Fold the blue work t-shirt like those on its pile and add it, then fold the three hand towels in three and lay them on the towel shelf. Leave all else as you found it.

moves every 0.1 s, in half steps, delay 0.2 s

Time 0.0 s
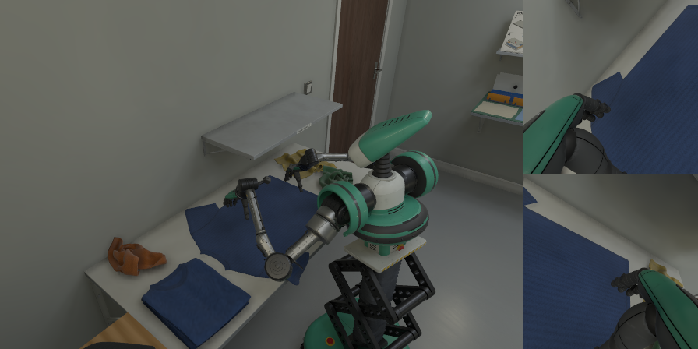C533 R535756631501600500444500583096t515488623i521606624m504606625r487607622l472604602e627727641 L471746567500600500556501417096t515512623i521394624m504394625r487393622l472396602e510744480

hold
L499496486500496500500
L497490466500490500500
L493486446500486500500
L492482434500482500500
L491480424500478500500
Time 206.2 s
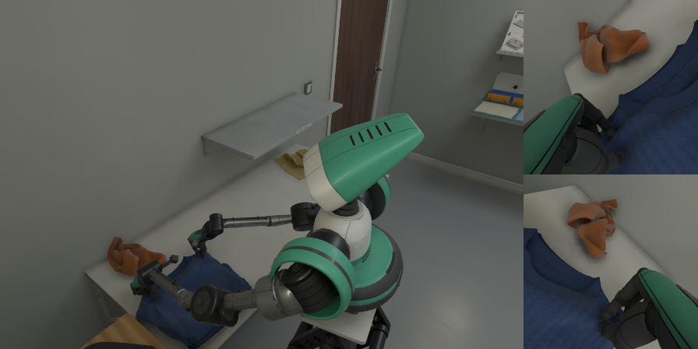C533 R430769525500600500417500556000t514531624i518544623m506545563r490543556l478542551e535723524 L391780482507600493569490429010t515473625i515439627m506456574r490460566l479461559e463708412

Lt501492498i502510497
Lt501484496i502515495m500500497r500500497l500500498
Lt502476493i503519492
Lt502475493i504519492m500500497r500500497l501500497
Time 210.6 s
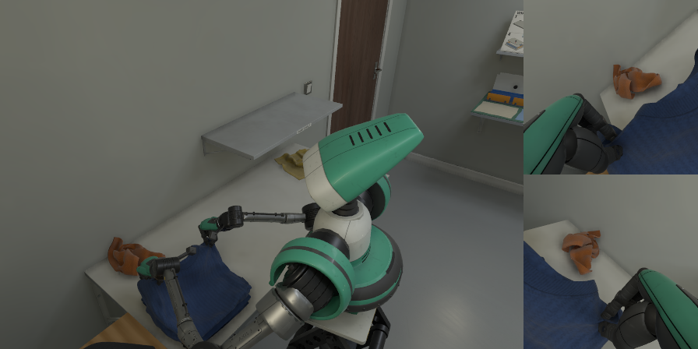C533 R443744515483598510417481552000t514531624i518545623m506545563r490543556l478542551e547727529 L406742469486598514568520430000t515466625i517450625m506455563r490457556l478458551e467708369

R520418482509500513500e491492507 L519422482513500511500
R519420484509500515500e488490505 L517422484513500513500
R517422486509500515500e486490505 L515422485513500513500
R515424487509500515500e484488505 L515424487513500513500
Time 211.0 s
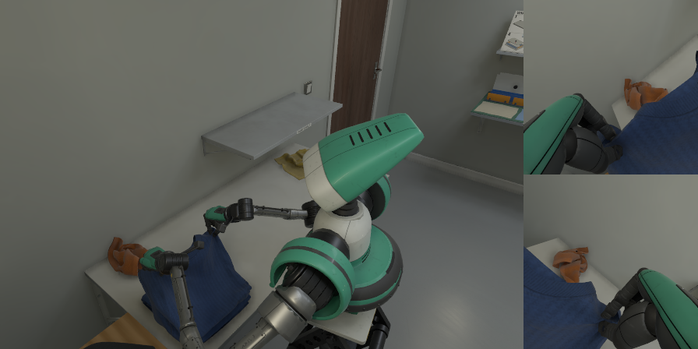C533 R448726511474595516419469550000t514531624i518545623m506545563r490543556l478542551e547725531 L411726465479595522566531432000t515466625i517450625m506455563r490457556l478458551e469704360

R513428489509500515500 L513426489513500511500
R511430491509500513500 L511428491513500511500
R509434493507500511500 L509432491511500511500
R507436493507500511500 L507438493509500511500
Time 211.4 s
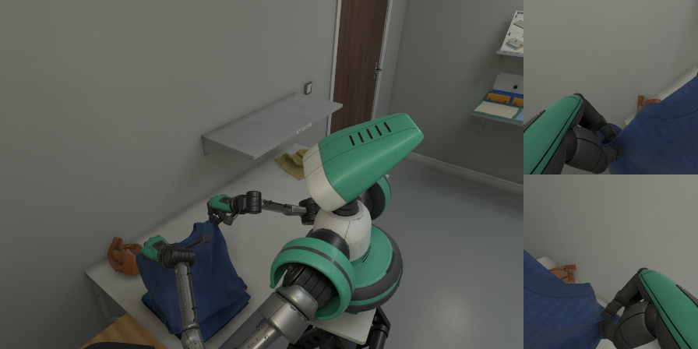C533 R451708508462590523424455547000t514531624i518544623m506545563r490543556l478542551e543722533 L414708462469590532563544436000t514466625i517450625m506455563r490457556l478458551e471698352

R506442495507500511500 L506442495509500509500
R504448496507500511500 L504448496509502507500
R504456498505500510500 L504456498509502507500
R502464498505500508500e484484505 L502464498507500505500
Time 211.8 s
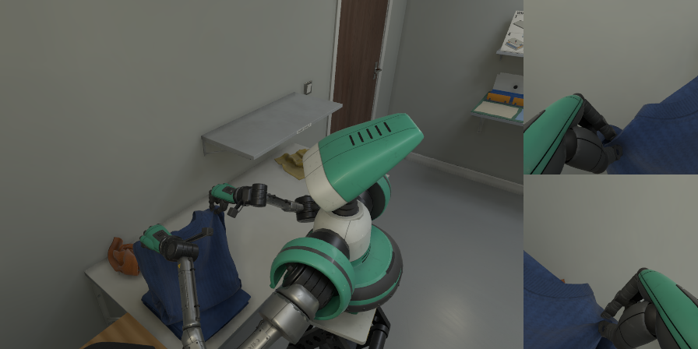C533 R452697507456585527427448545000t514531624i518544623m506545563r490543556l478542551e539720533 L415697461463585537560552439000t514466625i517450625m506455563r490457556l478458551e471695350

R502478500 L502478500
R500492500 L500490500502500502500
hold
hold
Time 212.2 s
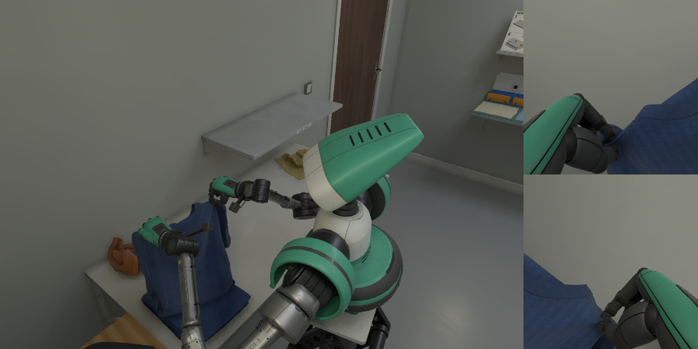C533 R453689506451582530430443543000t514531624i518544623m506545563r490543556l478542551e536717533 L416689461460582541557557441000t514466625i517450625m506455563r490457556l478458551e471694350

hold
hold
hold
L500500498
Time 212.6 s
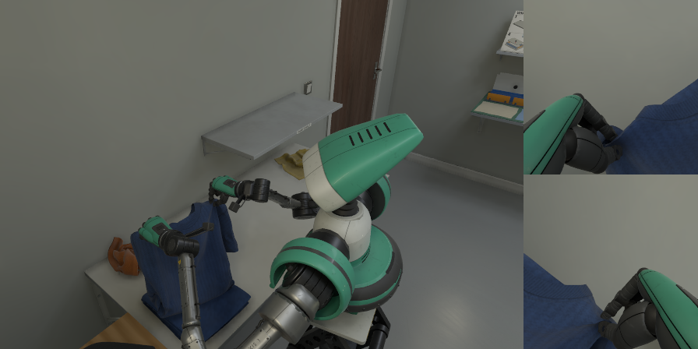C533 R453689507451582530430443543000t514531624i518544623m506545563r490543556l478542551e536717533 L415689461460582542557558441000t514466625i517450625m506455563r490457556l478458551e471694349

hold
hold
hold
hold
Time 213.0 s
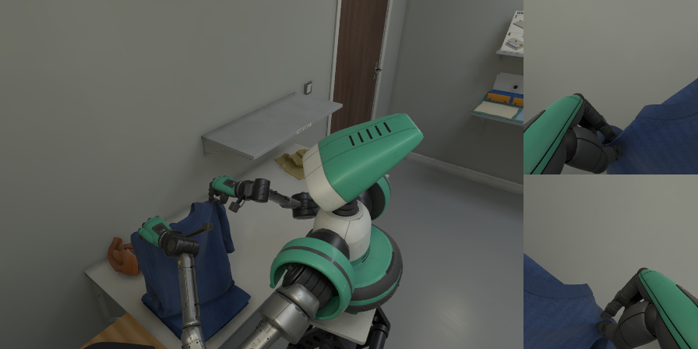C533 R453689507451582530430443543000t514531624i518544623m506545563r490543556l478542551e536717533 L415689460460582542557558441000t514466625i517450625m506455563r490457556l478458551e471694349

hold
hold
hold
hold
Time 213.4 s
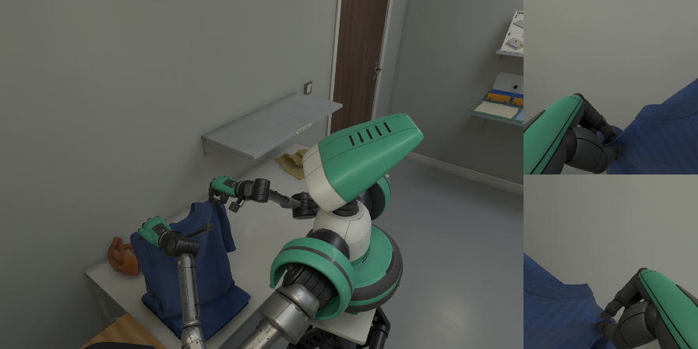C533 R453689507451582530430443543000t514531624i518544623m506545563r490543556l478542551e536717533 L415689460460582542557558441000t514466625i517450625m506455563r490457556l478458551e471694349

hold
hold
hold
hold
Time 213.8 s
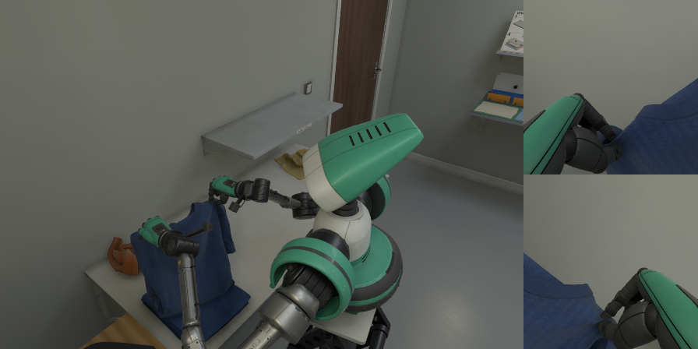C533 R453689507451582530430443543000t514531624i518544623m506545563r490543556l478542551e536717533 L415689460460582542557558441000t514466625i517450625m506455563r490457556l478458551e471694349

hold
hold
hold
hold
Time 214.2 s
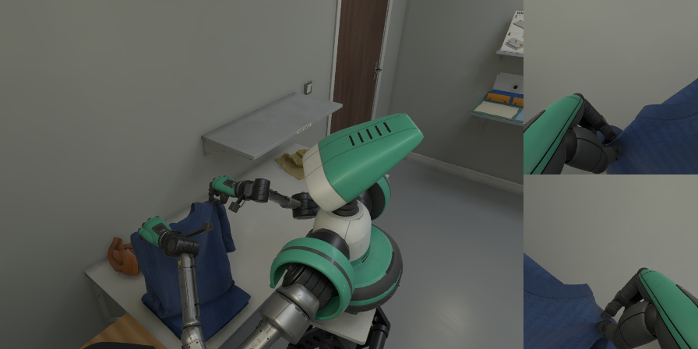C533 R453689507451582530430443543000t514531624i518544623m506545563r490543556l478542551e536717533 L415689460460582542557558441000t514466625i517450625m506455563r490457556l478458551e471694349

hold
hold
hold
hold
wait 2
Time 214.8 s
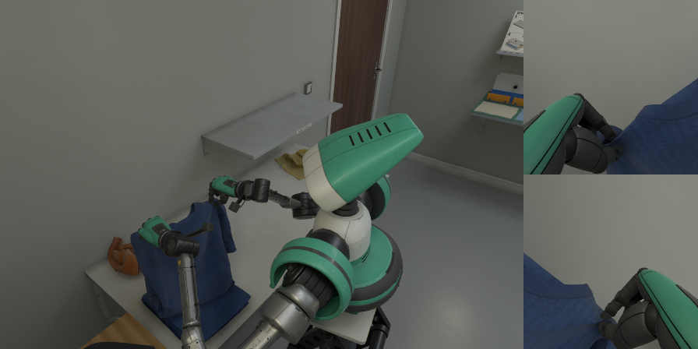C533 R453689507451582530430443543000t514531624i518544623m506545563r490543556l478542551e536717533 L415689460460582542557558441000t514466625i517450625m506455563r490457556l478458551e471694349

hold
hold
hold
hold
hold
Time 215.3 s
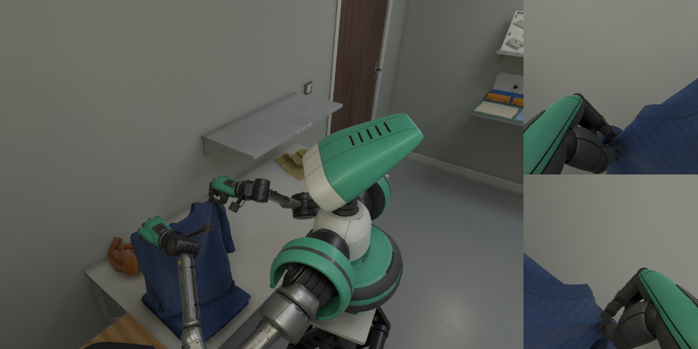C533 R453689507451582530430443543000t514531624i518544623m506545563r490543556l478542551e536717533 L415689460460582542557558441000t514466625i517450625m506455563r490457556l478458551e471694349

hold
hold
R500486502502500502500 L500486502
R500472502502500504500 L498472502502500502500
R498462502503500506500 L496462502504500504500
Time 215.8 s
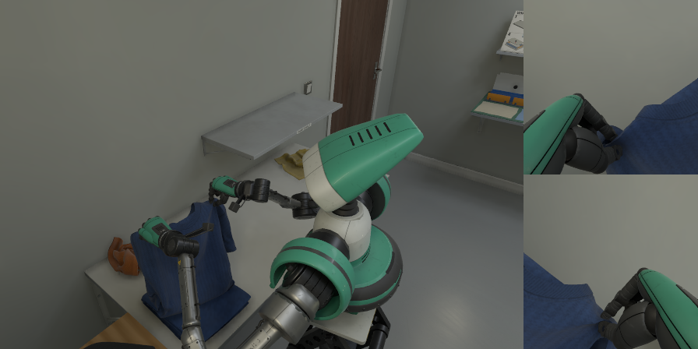C533 R453689507451582530430443543000t514531624i518544623m506545563r490543556l478542551e536717533 L415689460460582542557558441000t514466625i517450625m506455563r490457556l478458551e471694349

R496458502503500506500 L494456503505500506500e491490507
R496452502505500506500 L494450505505500506500e489490507
R496446504505500508500 L494446505507500507500
R496442504505500508500 L494442505507500507500
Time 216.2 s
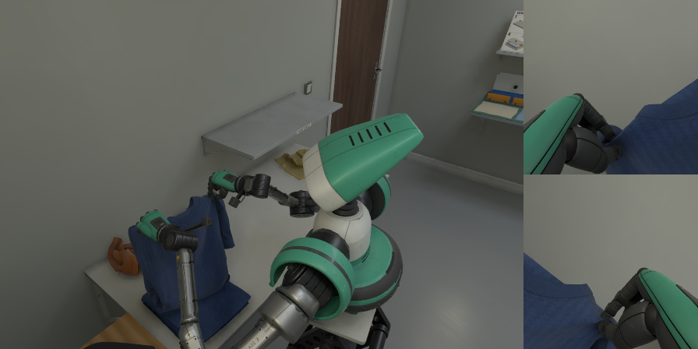C533 R452682507449580532432440542000t514531624i518544623m506545563r490543556l478542551e533715533 L415682461458580543556560443000t514466625i517450625m506455563r490457556l478458551e470693351

R494438505505500508500 L495438507507500507500
R494434505505500510500 L495434507509500507500
R495432507505500510500 L493432507509500507500
R495428507507500509500e474460504 L493428507509500507500
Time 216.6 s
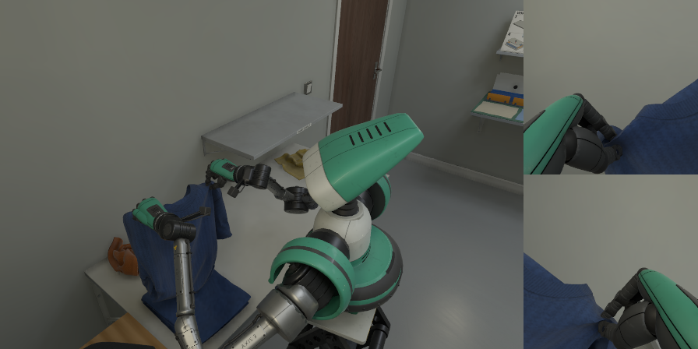C533 R451670508445576534435435540000t514531624i518544623m506545563r490543556l478542551e528709533 L413670462455576547553565445000t514466625i517450625m506455563r490457556l478458551e467691354

R493424507507500509500e472454504 L493424507509500507500
R493422507505500510500e474454502 L493422507509500509500
R493418509505500510500e476450502 L493418507509500509500
R493408509505498512500e481430516 L491410509507500507500
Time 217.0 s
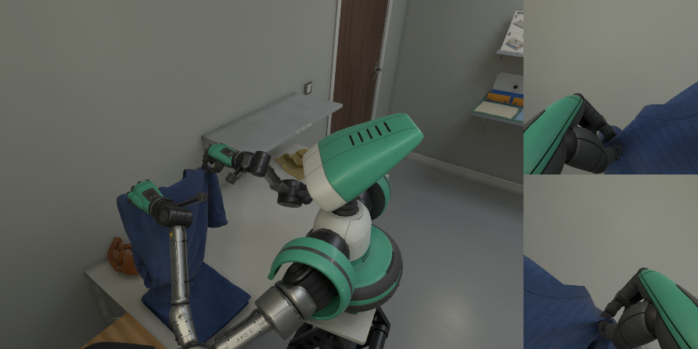C533 R449655509440571538440429537000t514531624i518544623m506545563r490543556l478542551e522701533 L411656464451571551550571450000t514466624i517450625m506455563r490457556l478458551e462689360

R493402511505498510500e483424518 L491402509507500507500
R495398512505498510500e483426510 L493398511509500507500
R495398510505496510500e491422513 L493398513509500509500
R493408513507496509500e499428514 L495408512507500509500
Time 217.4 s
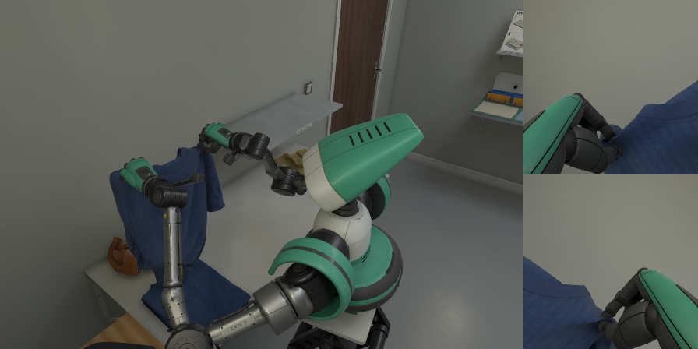C533 R447637511435565540444424534000t514531624i518544623m506545563r490543556l478542551e518688535 L409637466448565555545576453000t514466624i517450625m506455563r490457556l478458551e457684368

R493418517507498509500 L497416510507498507500
R491440517505498510500 L501438508509498507500
R490460519503496510500 L503460508507496507500
R490476527503488506500 L509476511505488506500
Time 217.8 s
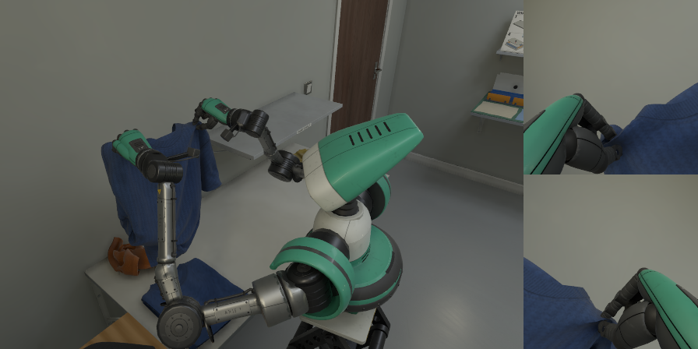C533 R445616514430559541449419529000t514531624i518544623m506545563r490543556l478542551e516672537 L408616469444559558541581458000t514466624i517450625m506455563r490457556l478458551e452674379

R489486535502480502500 L516486519502480502500
R490492545500478502500 L529490528500476500500
R489494553500478502500 L535492533500476500500
R489494557500478500500 L541492536500478502500
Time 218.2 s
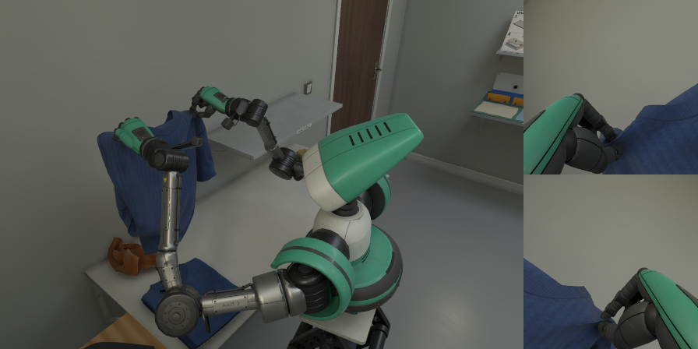C533 R443611519426556536449417524000t514531624i518544623m506545563r490543556l478542551e518673539 L409611470438556555542583463000t514466624i517450625m506455563r490457556l478458551e451672383

R489496559500480500500 L541494536500478502500
R489496557500482500500 L543496536500480500500
R489498557500482500500 L543496536500482500500
R491498555500484502500 L543496534500482500500e504466548
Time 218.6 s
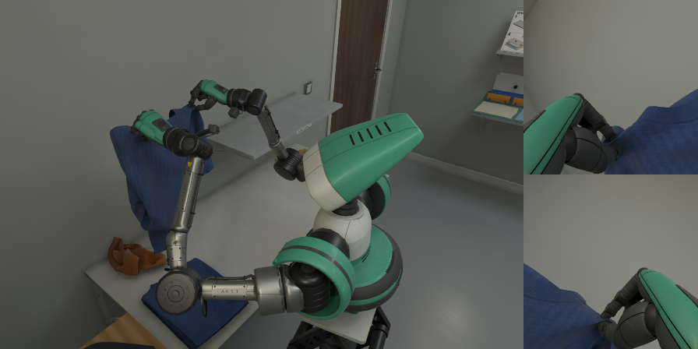C533 R440610532421556523446417516000t514531624i518544623m506545563r490543556l478542551e524677545 L418610478429555543548583472000t514466624i517450625m506455563r490457556l478458551e450666395

R492498551500486502500 L539496531500484500500
R494498545500488500500 L535498527500486500500
R493498537500490500500 L530498521500490500500
R496500520 L517500513498494500500
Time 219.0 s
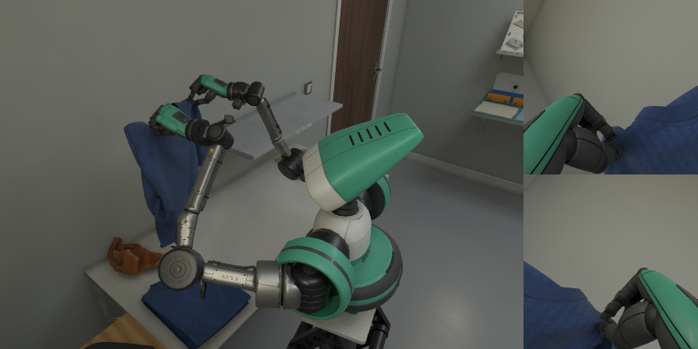C533 R438610541418556515445417510000t514531624i518544623m506545563r490543556l478542551e527678548 L425609484425556535551583477000t514466624i517450625m506455563r490457556l478458551e451661403

R499500506 L506500503
hold
hold
hold
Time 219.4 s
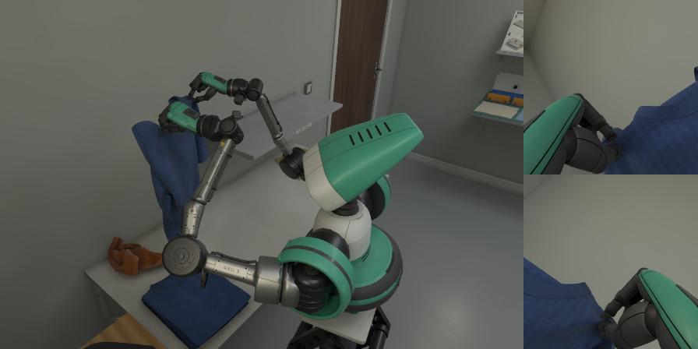C533 R437610546418556511445417508000t514531624i518544623m506545563r490543556l478542551e528678549 L429610488423556531552583479000t514466624i517450625m506455563r490457556l478458551e452659408

hold
hold
hold
R502498498
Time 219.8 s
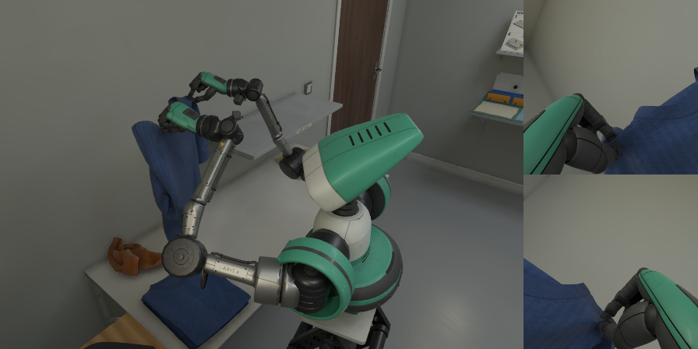C533 R437609546418556512445417508000t514531624i518544623m506545563r490543556l478542551e528678549 L429610487423556531552583479000t514466624i517450625m506455563r490457556l478458551e452659407

hold
hold
hold
hold
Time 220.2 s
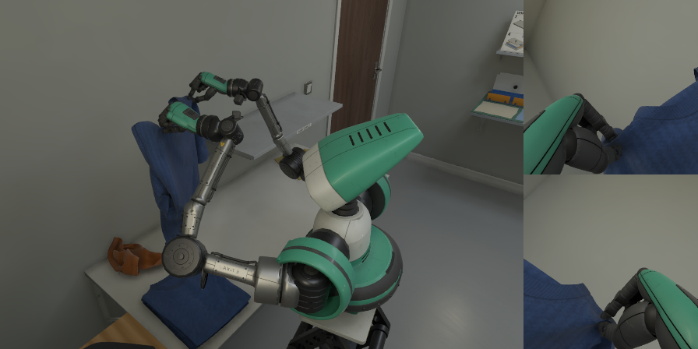C533 R437609546418556512445417508000t514531624i518544623m506545563r490543556l478542551e528678549 L429610487423556531552583479000t514466624i517450625m506455563r490457556l478458551e452659407

hold
hold
hold
hold
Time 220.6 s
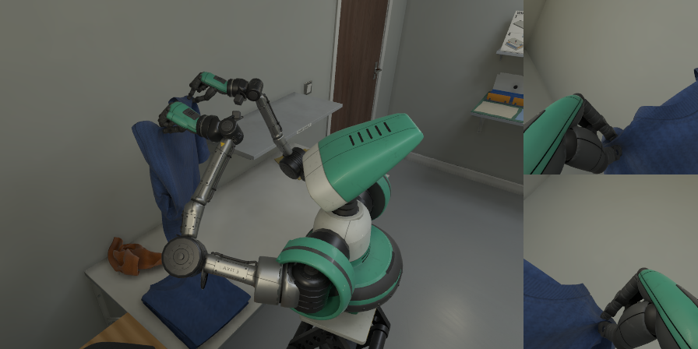C533 R437609546418556512445417508000t514531624i518544623m506545563r490543556l478542551e528678549 L429610487423556531552583479000t514466624i517450625m506455563r490457556l478458551e452659407

hold
hold
hold
hold
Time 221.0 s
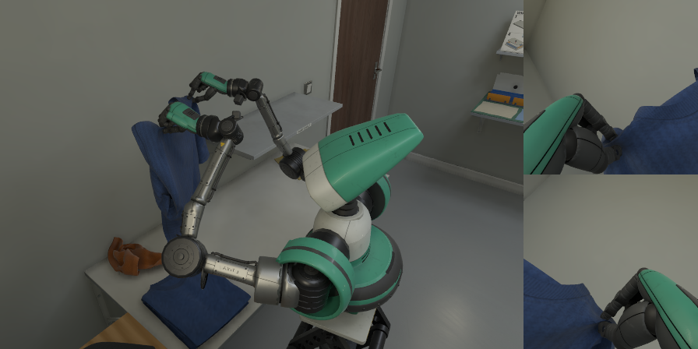C533 R437609546418556512445417508000t514531624i518544623m506545563r490543556l478542551e528678549 L429610487423556531552583479000t514466624i517450625m506455563r490457556l478458551e452659407

hold
hold
hold
hold
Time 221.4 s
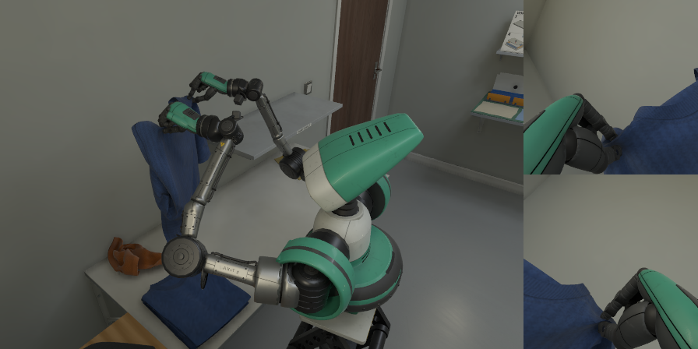C533 R437609546418556512445417508000t514531624i518544623m506545563r490543556l478542551e528678549 L429610487423556531552583479000t514466624i517450625m506455563r490457556l478458551e452659407

B499499501
B498497503
B495494506
B493490509
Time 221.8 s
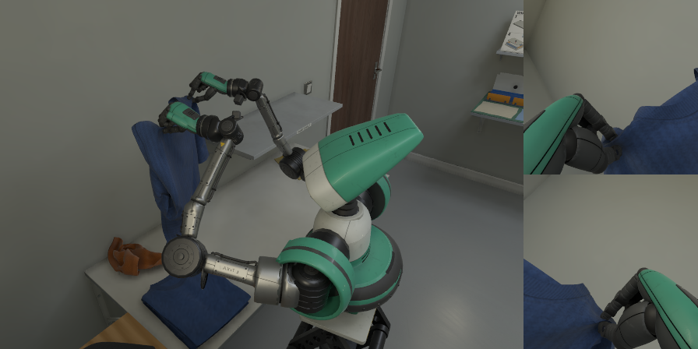C533 R437609546418556511445417508000t514531624i518544623m506545563r490543556l478542551e528678549 L429610487423556531552583479000t514466624i517450625m506455563r490457556l478458551e452659407

B490486513
L508496501 B488482516
B485479520
B483476523
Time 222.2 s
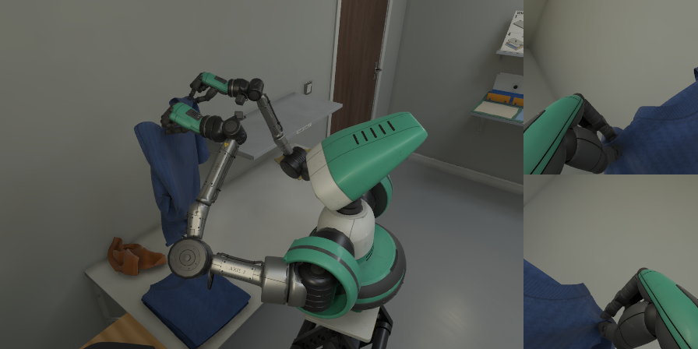C533 R438609545418556509444417506000t514531624i518544623m506545563r490543556l478542551e529678550 L431610486422556529552583480000t513466624i517450625m506455563r490457556l478458551e457659407

B481473525
B479470527
B477468530
B476465533
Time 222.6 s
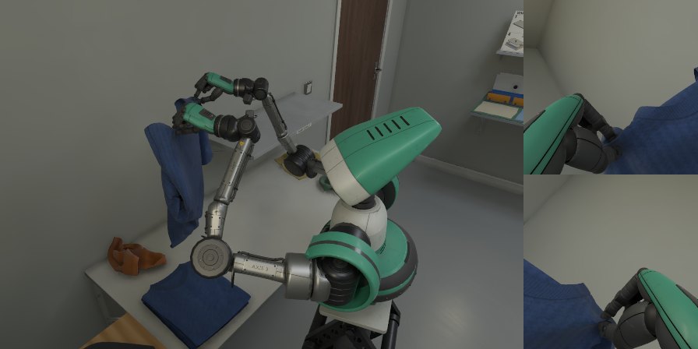C533 R443609543417556503444417502000t514531624i518544623m506545563r490543556l478542551e534678555 L441610484420556523554583484000t513466624i517450625m506455563r490457556l478458551e474659407

B474463535
B473461537
B472459538
B471457540
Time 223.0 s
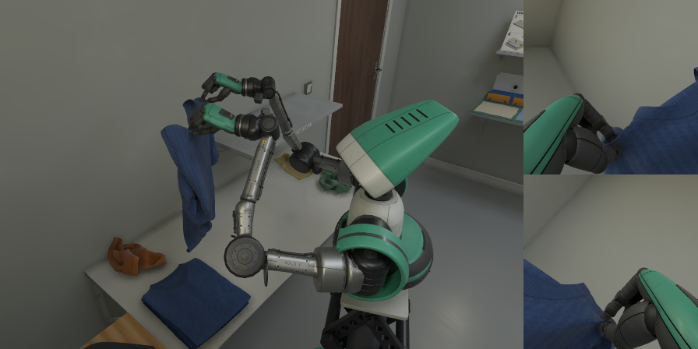C533 R449609541417556496444417497000t514531624i518544623m506545563r490543556l478542551e538678560 L452609481419556516555583489000t513466624i517450625m506455563r490457556l478458551e489659407

B470456541
B469456541
B469455541
B469454542
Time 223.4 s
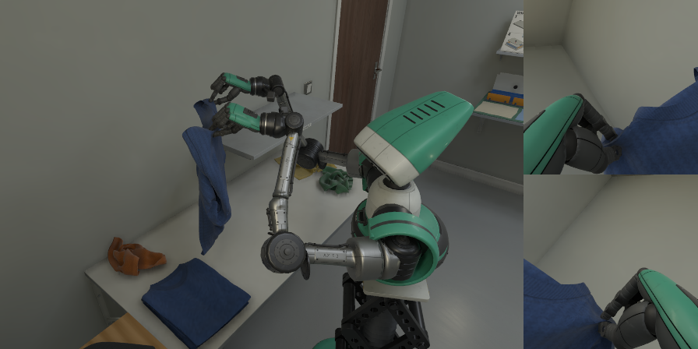C533 R459609538418556486445417490000t514531624i518544623m506545563r490543556l478542551e545678570 L469609480417556506556583496000t513466624i517450625m506455563r490457556l478458551e518659412

B469454543
B469455542
B470456541
B471456541
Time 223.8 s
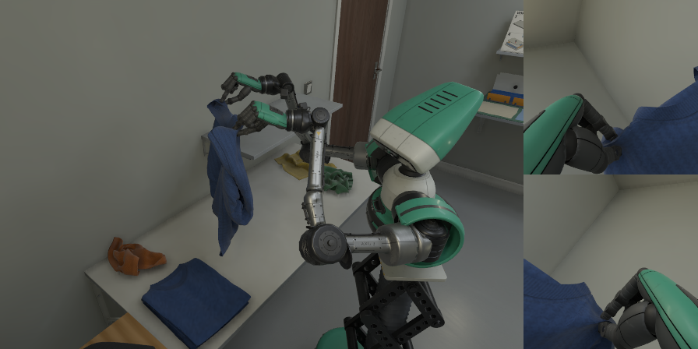C533 R467609537420556477446417484000t514531624i518544623m506545563r490543556l478542551e548678577 L483609481417556497556583502000t513466624i517450625m506455563r490457556l478458551e536659417

B471457540
B472459538
B473461536
B474463534
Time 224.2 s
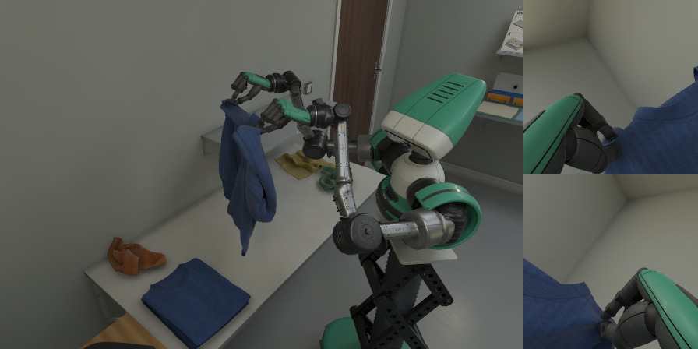C533 R475609537424556468449417478000t514531624i518544623m506545563r490543556l478542551e551678586 L498609483418556487555583509000t513466624i517450625m506455563r490457556l478458551e559659426

R498500498 B475466533
B478468530
B480471528
B481473525
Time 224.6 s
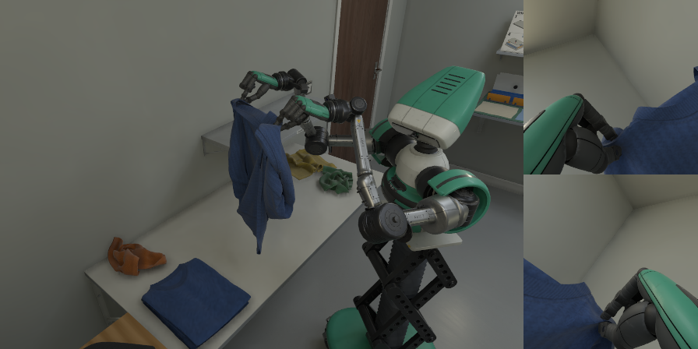C533 R483609539427556460451417473000t514531624i518544623m506545563r490543556l478542551e554678595 L511609487420556479554583514000t513466624i517450625m506455563r490457556l478458551e577659436

B483477522
B485479519
B488483516
B490486513
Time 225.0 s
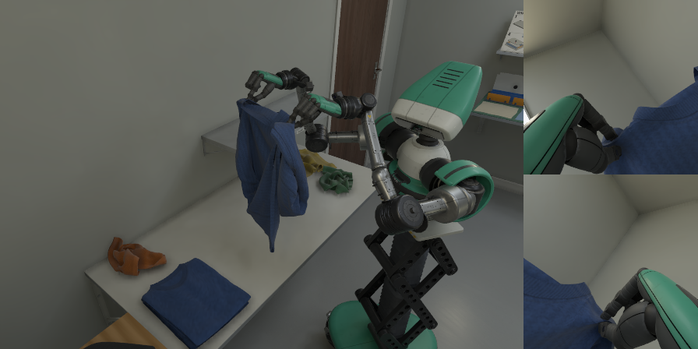C533 R488609540430556455453417470000t514531624i518543623m506545563r490543556l478542551e554678601 L520609490422556473553583518000t513466624i517450625m506455563r490457556l478458551e590659445

B493491509
B496494506
B498497503
hold
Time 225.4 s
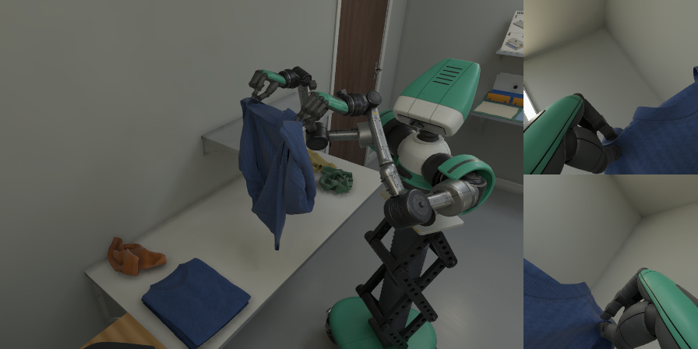C533 R491609541432556452455417468000t514531624i518543623m506545563r490543556l478542551e555678604 L525609492423556470552583520000t513466624i517450625m506455563r490457556l478458551e596659450

hold
hold
hold
hold
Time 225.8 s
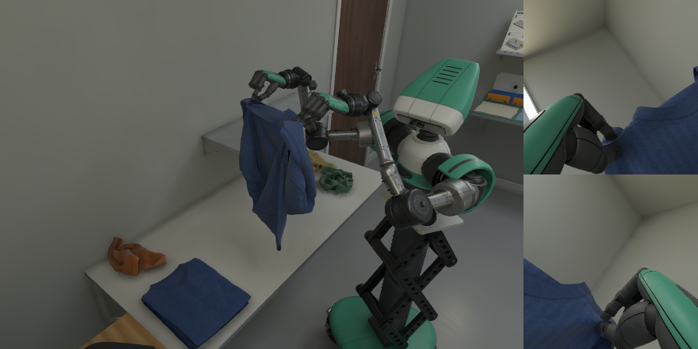C533 R491609540433556452455417467000t514531624i518543623m506545563r490543556l478542551e555678605 L525610492423556469552583521000t513466624i517450625m506455563r490457556l478458551e597659450

hold
hold
hold
hold
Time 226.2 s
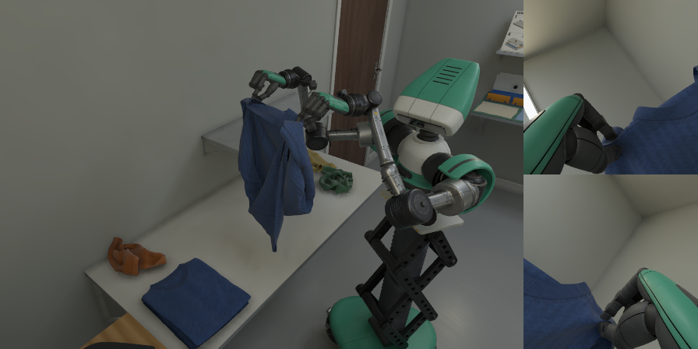C533 R491609540433556452455417467000t514531624i518543623m506545563r490543556l478542551e555678605 L525609492423556469552583520000t513466624i517450625m506455563r490457556l478458551e597659450

hold
hold
hold
hold
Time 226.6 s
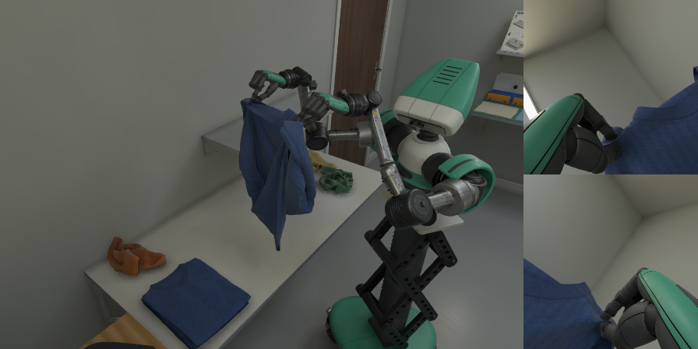C533 R491609540433556452455417467000t514531624i518543623m506545563r490543556l478542551e555678605 L525609492423556469552583520000t513466624i517450625m506455563r490457556l478458551e597659450

hold
hold
hold
hold
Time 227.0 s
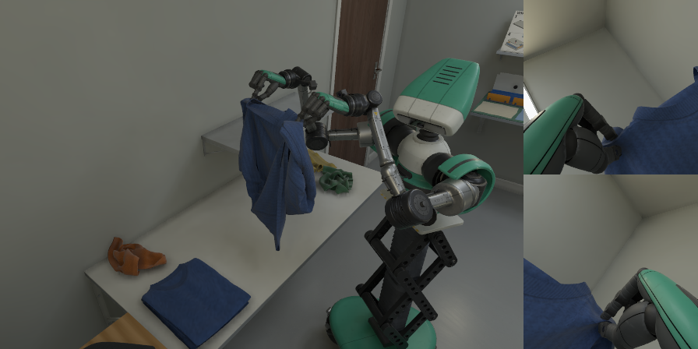C533 R491609540433556452455417467000t514531624i518543623m506545563r490543556l478542551e555678605 L525609492423556469552583520000t513466624i517450625m506455563r490457556l478458551e597659450

hold
hold
hold
hold
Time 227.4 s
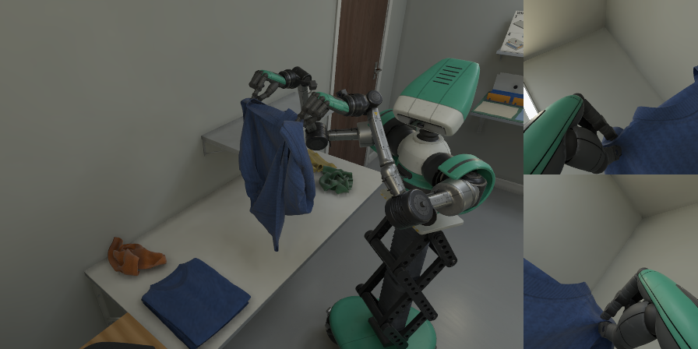C533 R491609540433556452455417467000t514531624i518543623m506545563r490543556l478542551e555678605 L525609492423556469552583520000t513466624i517450625m506455563r490457556l478458551e597659450

hold
hold
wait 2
R488500503 L490500505
R472502506500498500500 L479500512500498500500
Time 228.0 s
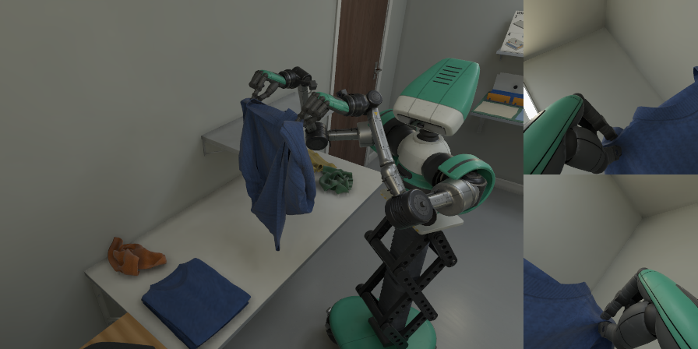C533 R491609540433556452455417467000t514531624i518543623m506545563r490543556l478542551e555678605 L525609492423556469552583520000t513466624i517450625m506455563r490457556l478458551e597659450

R461502512 L468502519500496500500
R451502514500498500500 L460502522500496500500
R445502517500496500500 L454502524500496500500
R441504515 L452502526500496500500
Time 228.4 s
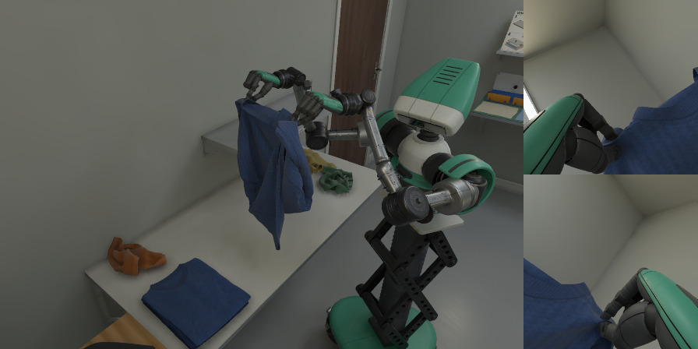C533 R485610542433556451455417467000t514531624i518543623m506545563r490543556l478542551e555677605 L520610495424556468552583521000t513466624i517450625m506455563r490457556l478458551e595658453

R437504516500496500500 L448502527500496500500
R435502516 L446502527500496500500
R433504518500496500500 L446502529500496500500
R433504518 L446502529500494500500
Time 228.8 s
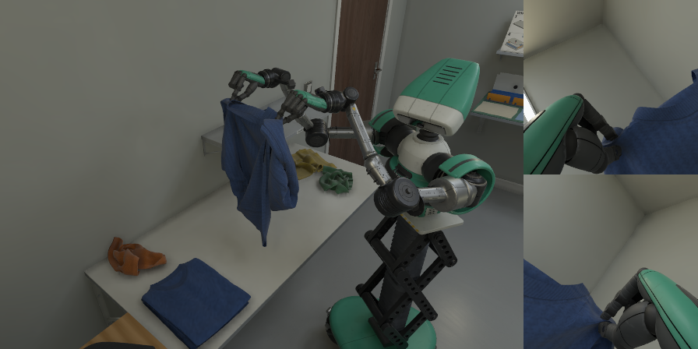C533 R472610545435556449455417465000t514531624i518543623m506545563r490543556l478542551e554674603 L510611500425557466552582523000t513466624i517450625m506455563r490457556l478458551e592656461

R435504518500498500500 L446502529
R439502517500498500500 L450502527500496502500
R443502517500496500500 L456502524500496502500e496480541
R451500512 L460502522500496500500e501474536
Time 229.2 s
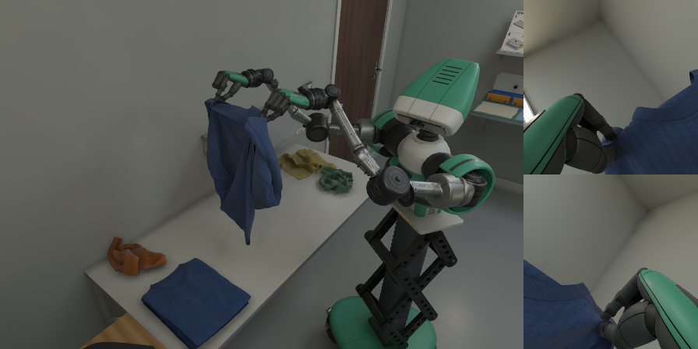C533 R456611549436557448456418464000t514531624i518543623m506545563r490543556l478542551e554663599 L497611506427557463551582525000t513466624i517450625m506455563r490457556l478458551e588653474

R459500510500498500500 L467500517e501476532
R468502507 L475500514500498500500e501482530
R484502503 L487498507e501488516
hold
